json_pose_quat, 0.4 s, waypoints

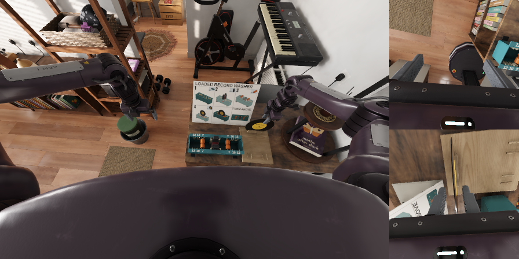R 512 -454 926, 0 0 -100, -99 13 0, 30. L 476 234 1052, 0 0 -100, 0 -100 0, 110. Base. Camera 120 -4 1607, 45 -2 -89, -5 -100 0
{"right": {"position": [0.512, -0.454, 0.926], "rotation": [0.000, 0.660, -0.751, 0.001], "gripper": 0.030}, "left": {"position": [0.476, 0.234, 1.052], "rotation": [0.000, 1.000, 0.000, -0.001], "gripper": 0.110}, "base": [0.000, 0.000, 0.000]}

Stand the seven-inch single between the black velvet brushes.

{"right": {"gripper": 0.000}}
